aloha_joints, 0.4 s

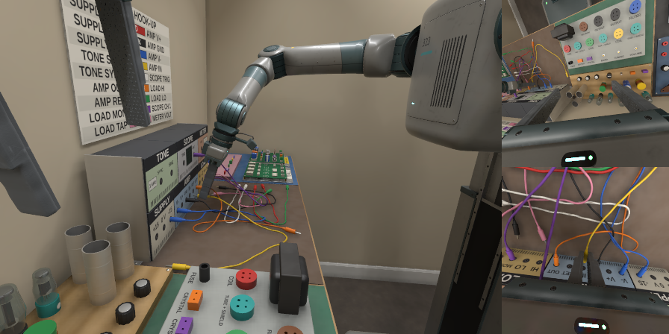R joints 91 29 -119 102 -117 59 -95, 655 -149 54, 31 -1 -95, 1 100 0, 10. L joints 123 58 -125 91 -56 74 -162, 616 385 314, 3 -33 -94, 9 94 -33, 128. Torso joints 757. Base. Camera 463 610 367, 6 -96 -28, -100 -8 3
[2.142, 1.015, -2.188, 1.583, -0.983, 1.285, -2.824, 1.00, 1.587, 0.514, -2.075, 1.787, -2.036, 1.027, -1.658, 0.08, 0.757, 0.000, 0.000, 0.000]

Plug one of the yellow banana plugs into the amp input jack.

[2.142, 1.014, -2.189, 1.583, -0.983, 1.285, -2.824, 1.00, 1.582, 0.503, -2.067, 1.728, -2.001, 1.006, -1.711, 0.00, 0.757, 0.000, 0.000, 0.000]
